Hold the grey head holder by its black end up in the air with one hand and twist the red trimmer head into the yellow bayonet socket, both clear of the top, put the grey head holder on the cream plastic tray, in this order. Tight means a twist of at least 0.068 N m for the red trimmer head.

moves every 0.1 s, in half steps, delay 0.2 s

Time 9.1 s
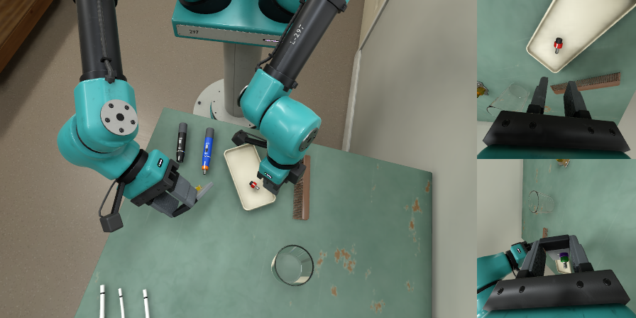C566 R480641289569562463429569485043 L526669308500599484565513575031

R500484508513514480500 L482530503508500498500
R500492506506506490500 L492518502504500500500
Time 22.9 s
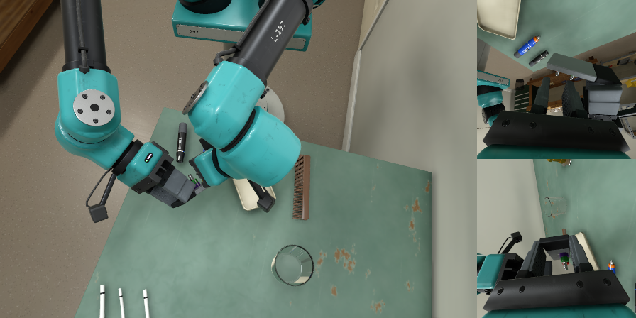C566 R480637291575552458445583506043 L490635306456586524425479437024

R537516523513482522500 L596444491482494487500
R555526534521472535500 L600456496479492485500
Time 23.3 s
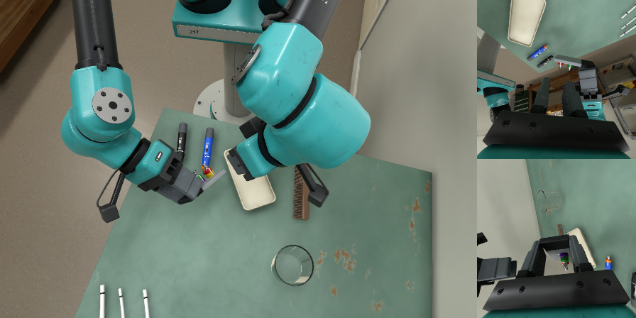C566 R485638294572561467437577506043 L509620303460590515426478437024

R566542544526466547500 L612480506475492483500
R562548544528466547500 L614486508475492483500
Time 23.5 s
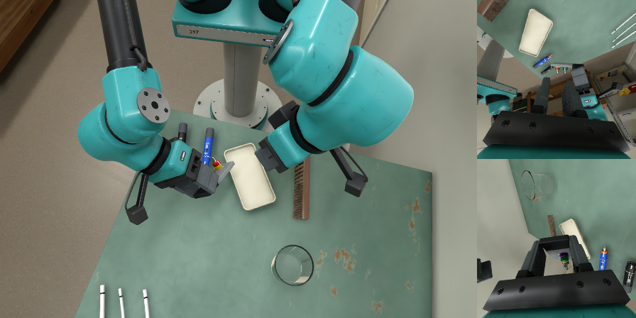C566 R492642298564574482425566504043 L520616302465593506427476436024

R557552542528466545500 L600492510475492483500
R553558538528464545500 L586494509475492483500
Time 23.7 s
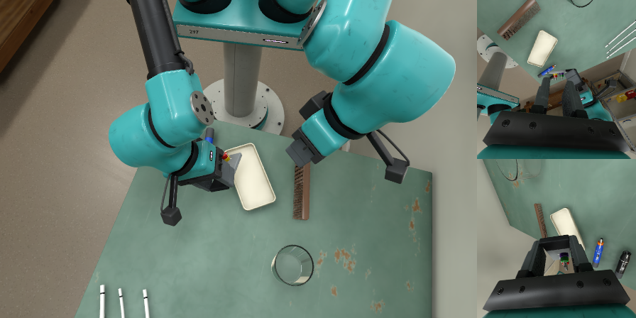C566 R499646303552586497414552500043 L533614303471595495427474437024

R543564534526466545500 L558498504477492483500
R539574531526466545500 L534500499477490483500
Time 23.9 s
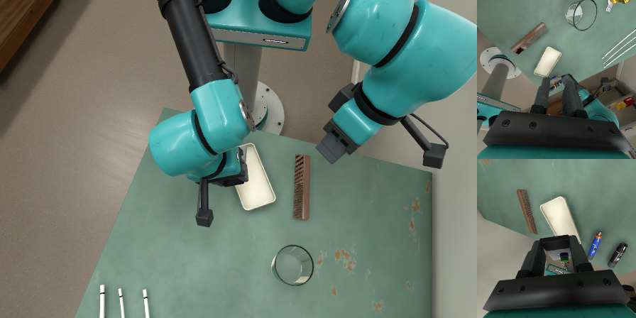C566 R505652308536593512407537493043 L545613304477596485427473437024

R527574523523470539500 L512498496477490485500
R517574515519476531500 L504498496478492487500
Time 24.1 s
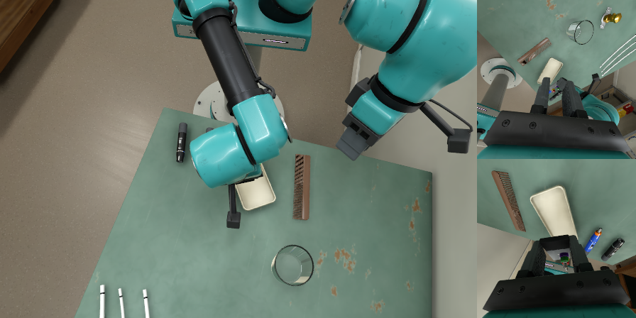C566 R510659312517595525404522483043 L552613305484596476427472437024

R508562510513484520500 L502500498482494489500
R502542504506494510500 L500500498488498492500
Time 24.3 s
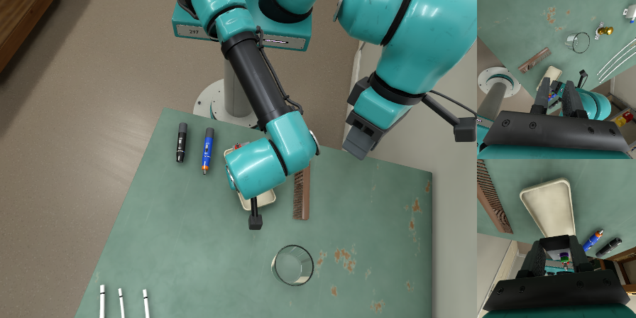C566 R513667314499594534404509473043 L553612304490594467428470437024

R502522502 L498498500494500496500
hold
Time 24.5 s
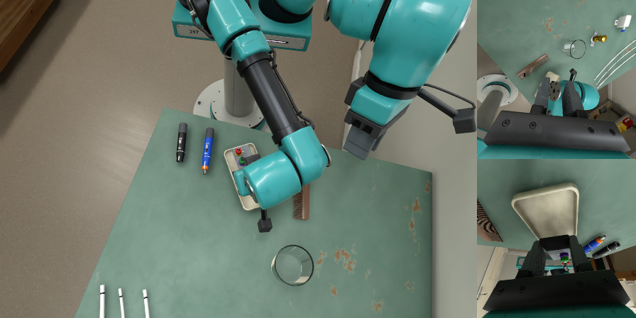C566 R514674315489591539405503468043 L554612304495592460428469437024

L500500500
hold
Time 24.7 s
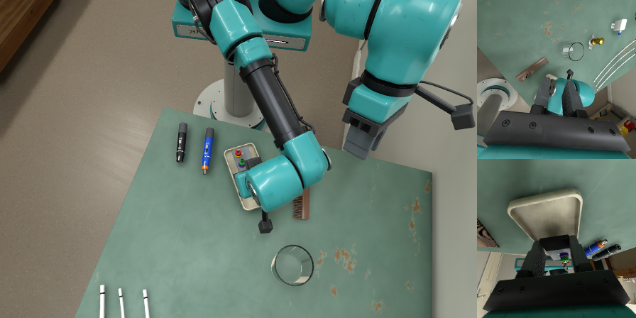C566 R514677316488591539406501467043 L553612304497591458428469438024

hold
R500500500
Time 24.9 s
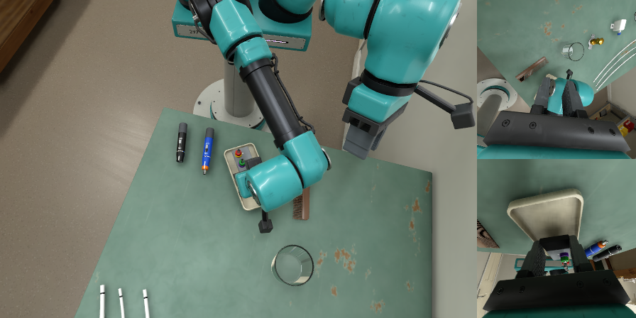C566 R514677316488591539406501467043 L553612304497591458428469438024

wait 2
R500502500
hold
R502504500
R502508500
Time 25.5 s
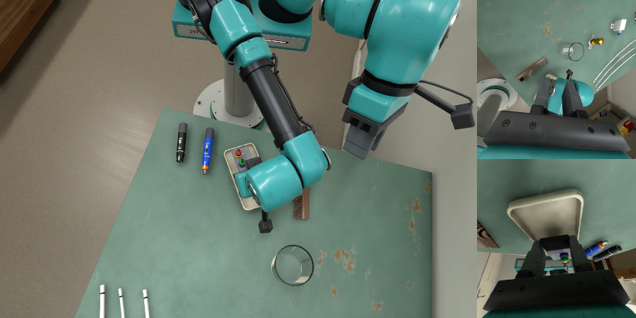C566 R514677316488591539406501467043 L553612304497591458428469438024

R502512500
R500512500
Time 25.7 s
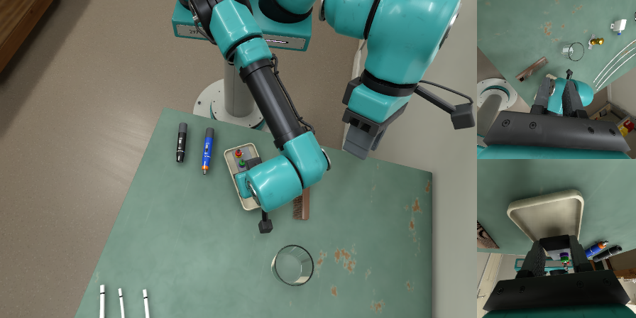C566 R515677316488591539406501467043 L553612304497591458428469438024

R500510500
R500510500
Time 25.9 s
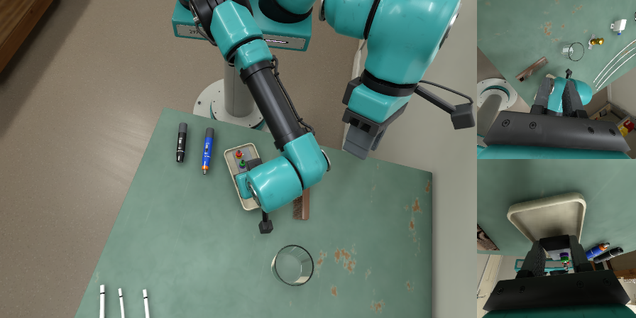C566 R515679316488591539406501467043 L553612304497591458428469438024

R502510500
R500510500
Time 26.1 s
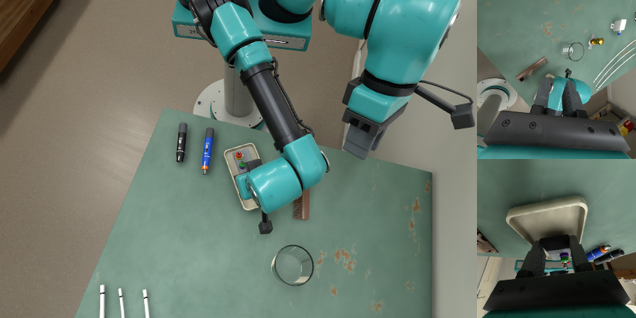C566 R515680316488591539406501467043 L553612304497591458428469438024

R500510500
R500500500
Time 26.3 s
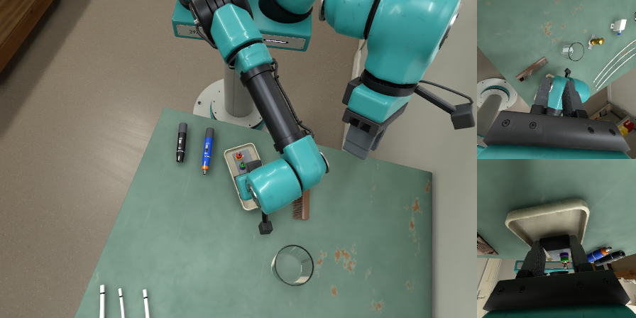C566 R515681316488591539406501467043 L553612304497591458428469438024

hold
hold
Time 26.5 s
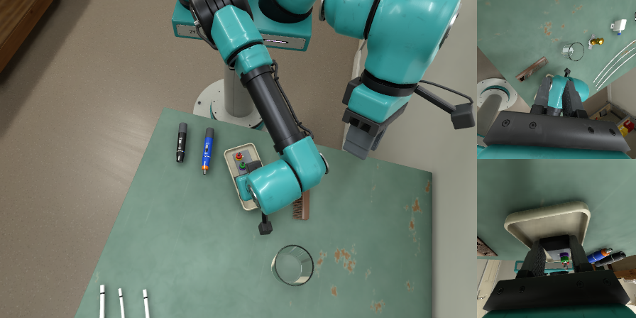C566 R515682316487591540405501467043 L553612304497591458428469438024

hold
hold
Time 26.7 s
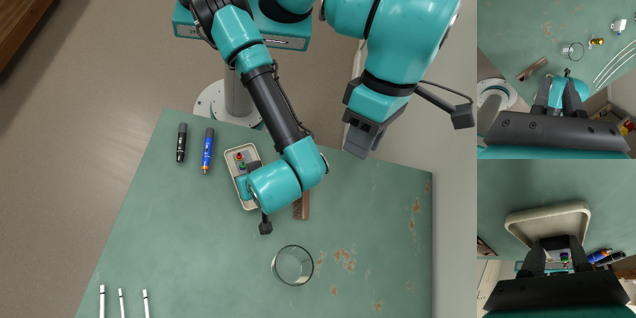C566 R515682316488591539406501467043 L553612304497591458428469438024

hold
R500500500500500500510
R500500500500498500508
hold
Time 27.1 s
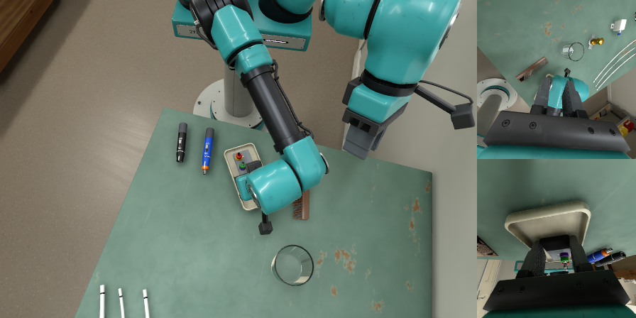C566 R515682316488591539406501467043 L553612304497591458428469438024

hold
hold
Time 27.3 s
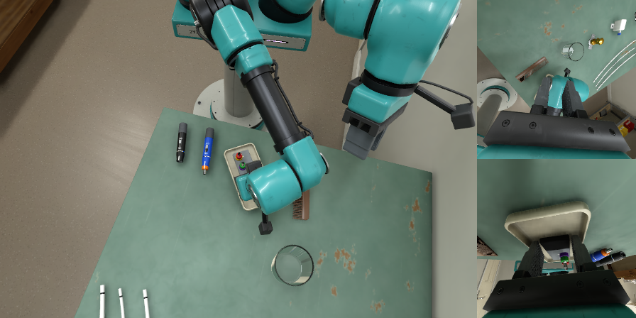C566 R515682316487591539406501467051 L553612304497591458428469438024

R500494500
R500482500498500500500
R492466500486500497500
